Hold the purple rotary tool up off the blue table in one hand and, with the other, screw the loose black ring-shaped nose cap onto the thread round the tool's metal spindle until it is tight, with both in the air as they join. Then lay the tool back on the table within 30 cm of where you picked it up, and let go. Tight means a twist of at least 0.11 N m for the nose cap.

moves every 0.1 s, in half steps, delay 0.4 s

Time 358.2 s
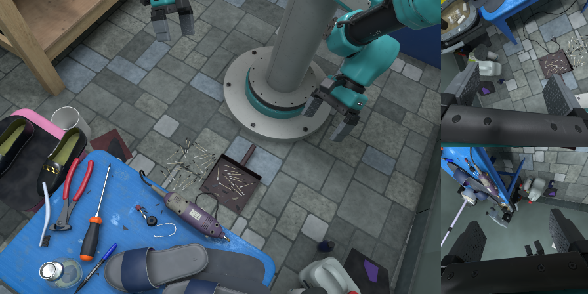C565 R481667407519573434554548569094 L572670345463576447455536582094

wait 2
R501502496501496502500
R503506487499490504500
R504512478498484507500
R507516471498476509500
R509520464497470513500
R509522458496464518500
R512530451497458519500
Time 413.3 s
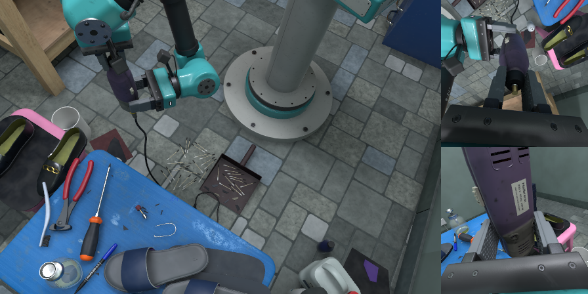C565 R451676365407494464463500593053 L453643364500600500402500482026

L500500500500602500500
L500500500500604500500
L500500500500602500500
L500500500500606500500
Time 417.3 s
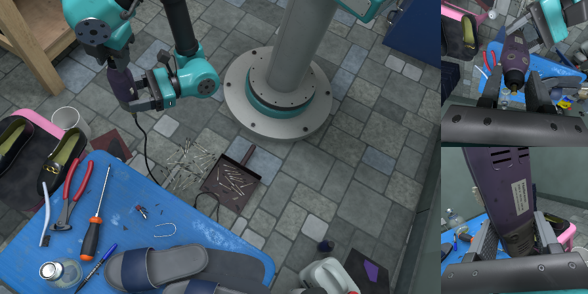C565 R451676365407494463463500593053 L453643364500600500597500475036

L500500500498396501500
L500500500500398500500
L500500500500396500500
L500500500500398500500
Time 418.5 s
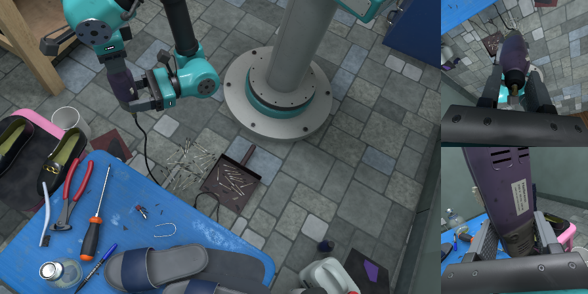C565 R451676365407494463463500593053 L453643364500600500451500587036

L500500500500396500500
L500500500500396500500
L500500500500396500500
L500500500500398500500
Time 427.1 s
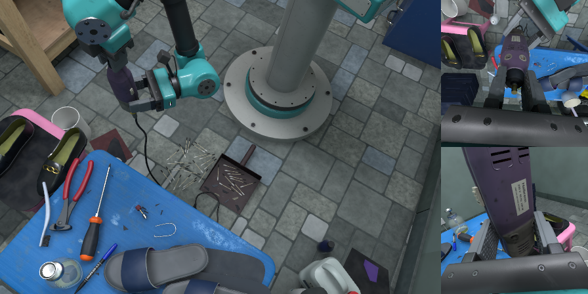C565 R451676365407494464464500593053 L453643364500600500582500443029

L500496500
L500480500
L501460498
L509438489
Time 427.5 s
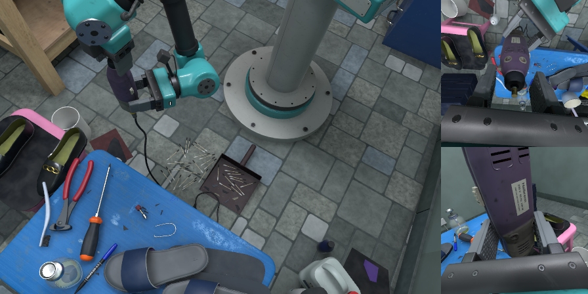C565 R451676365407494463463500593053 L453644364500600500582500443050

R499498498501500502500 L521428478
R506502490511496503500 L538438457
R513508480526492505500 L556466437502500499500
R523514469544488509500 L562480429
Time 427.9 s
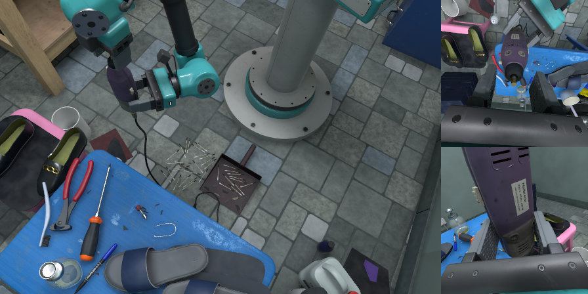C565 R451676365407494463463500593053 L454638364500600500582500443050

R528518459557486511500 L562480429
R531520454564484514500 L553482442
R531520454564484514500 L538488458
R531522454563484512500 L519494478
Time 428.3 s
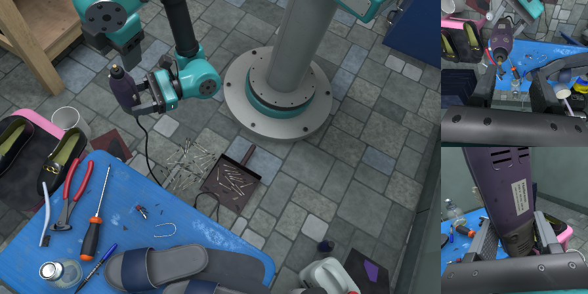C565 R453677362409497459460486591053 L463627353500600500582500443050

R531522454565482511500
R532520456563482512500
R532522458561482512500 L500500500
R534524456561480510500
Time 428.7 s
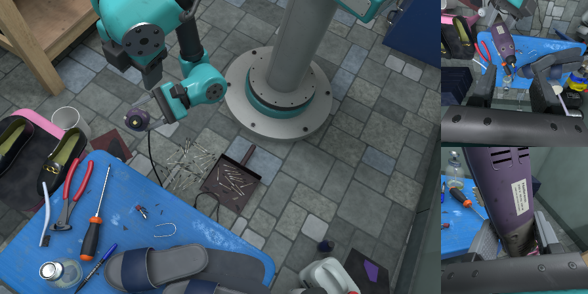C565 R460682352414511450454442567053 L473624342500600500582500443050

R535526453560478509500
R541530445559470505500
R546534442553462498500
R549540435544456488500
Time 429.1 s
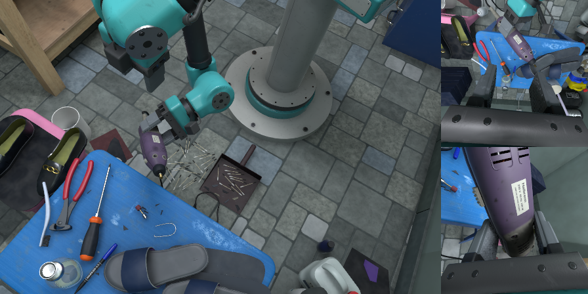C565 R466688342419529449454415524053 L473624342500600500582500443050

R553546434535452478500
R551558430530450473500
R545566430526452472500
R527570441517466479500
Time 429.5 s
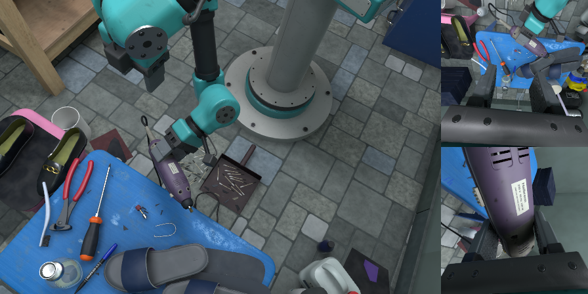C565 R476695330432551448456414474053 L473624342500600500582500443050

R508568454509482487500
R496560470502492493500
R492544479
R492526488
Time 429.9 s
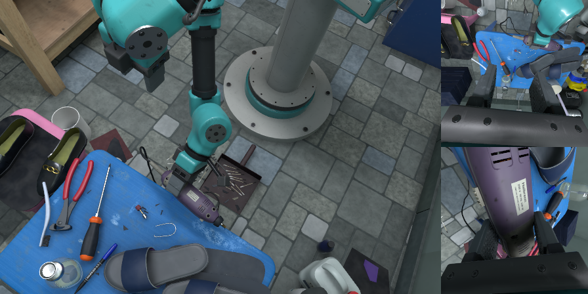C565 R485709315463574444457433440053 L473624342500600500582500443050

R496516493
hold
R498502499
hold
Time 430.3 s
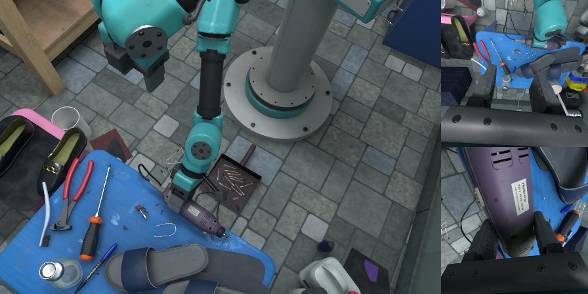C565 R485721309470577444458436435053 L473624342500600500582500443050

hold
hold
hold
R500500500500500500510
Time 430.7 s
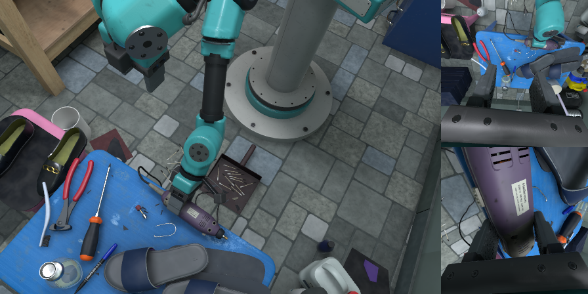C565 R485722308469577444458436436053 L473624342500600500582500443050

hold
hold
hold
hold
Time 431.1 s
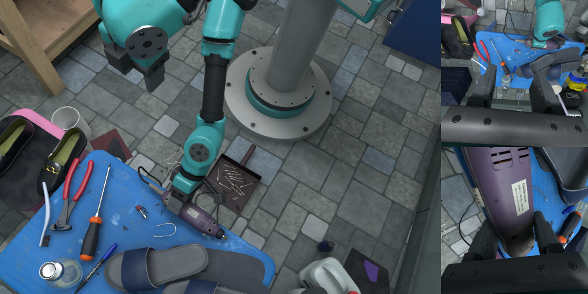C565 R485722308469577444458436436053 L473624342500600500582500443050

R504492505
R509476516
R512456528
R522436542
R527420547499500498522
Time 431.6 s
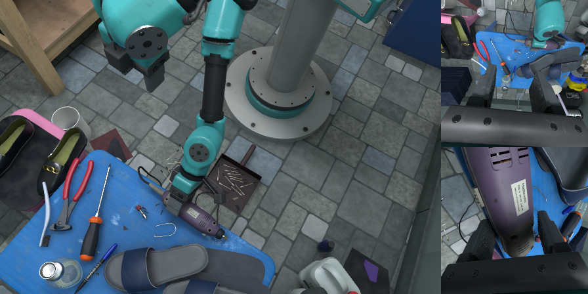C565 R485722308469577444458436436063 L473624342500600500582500443050

R525410547
R521414540
R517430531
R512456520
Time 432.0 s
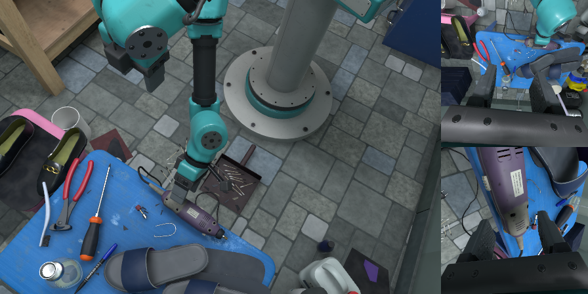C565 R488711315469576443458435436063 L473624342500600500582500443050

R506480509
hold
R500500500
hold
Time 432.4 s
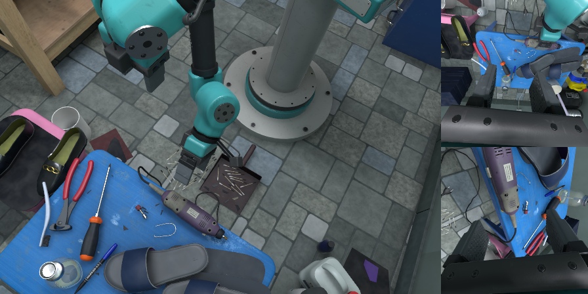C565 R493695323469576443458435437085 L473624342500600500582500443050

hold
hold
hold
hold
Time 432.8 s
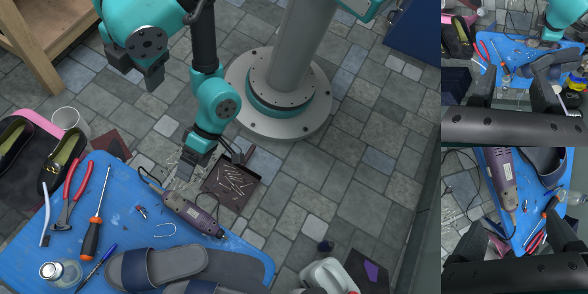C565 R493694324469576443457436436085 L473624342500600500582500443050

hold
hold
hold
hold
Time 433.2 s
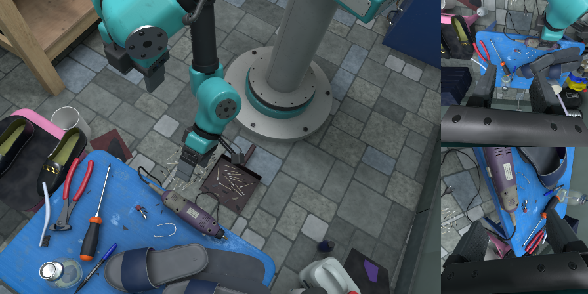C565 R493694324469577443457436436085 L473624342500600500582500443050

done
